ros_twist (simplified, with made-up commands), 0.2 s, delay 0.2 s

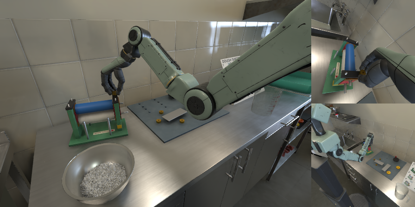R 754 -17 191, 4 0 -100, 91 40 3, 16, tips 19 40 148, 28 75 149, 5 75 149, -16 71 146. Base. Camera 209 378 448, 55 -71 -45, -79 -61 -2

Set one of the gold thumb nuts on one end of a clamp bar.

twist: {linear: {x: 0.000, y: 0.000, z: -0.002}, angular: {x: 0.00, y: 0.00, z: 0.00}}
gripper: {position: 0.023}
thumb: {thumb_x: 0.000, thumb_y: -0.014, thumb_z: 0.000}
index: {index_x: 0.000, index_y: 0.022, index_z: 0.002}
middle: {middle_x: 0.001, middle_y: 0.020, middle_z: 0.001}
ring: {ring_x: 0.000, ring_y: 0.014, ring_z: 0.000}
cmd_vel: {linear: {x: 0.000, y: 0.000}, angular: {z: 0.00}}
